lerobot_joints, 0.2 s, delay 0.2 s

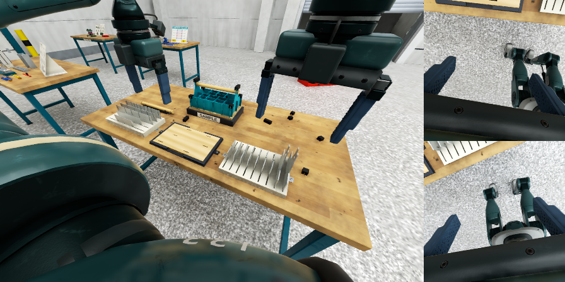R joints 126 5 -88 87 -54 97 -96, 349 54 378, 0 0 -100, 0 -100 0, 110. L joints 14 117 8 112 124 -100 24, 311 400 354, 0 0 -100, 0 -100 0, 110. Torso joints 441. Base. Head 36 41. Camera 98 48 516, 61 44 -66, 58 -81 0
{"right_j1.pos": 126.0, "right_j2.pos": 5.4, "right_j3.pos": -88.0, "right_j4.pos": 86.5, "right_j5.pos": -54.3, "right_j6.pos": 96.8, "right_j7.pos": -96.1, "right_grip.pos": 100, "left_j1.pos": 13.8, "left_j2.pos": 117.3, "left_j3.pos": 8.3, "left_j4.pos": 112.0, "left_j5.pos": 123.7, "left_j6.pos": -99.5, "left_j7.pos": 23.8, "left_grip.pos": 100, "t1.pos": 441.0, "forward.pos": 0.0, "left.pos": 0.0, "turn_left.pos": 0.0, "pan.pos": 35.6, "tilt.pos": 41.4}

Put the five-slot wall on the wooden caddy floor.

{"right_j1.pos": 126.0, "right_j2.pos": 5.2, "right_j3.pos": -88.1, "right_j4.pos": 86.3, "right_j5.pos": -54.3, "right_j6.pos": 96.8, "right_j7.pos": -96.1, "right_grip.pos": 100, "left_j1.pos": 13.9, "left_j2.pos": 117.1, "left_j3.pos": 8.1, "left_j4.pos": 111.9, "left_j5.pos": 123.6, "left_j6.pos": -99.6, "left_j7.pos": 23.6, "left_grip.pos": 100, "t1.pos": 441.0, "forward.pos": 12.9, "left.pos": 39.6, "turn_left.pos": 0.7, "pan.pos": 35.6, "tilt.pos": 41.4}
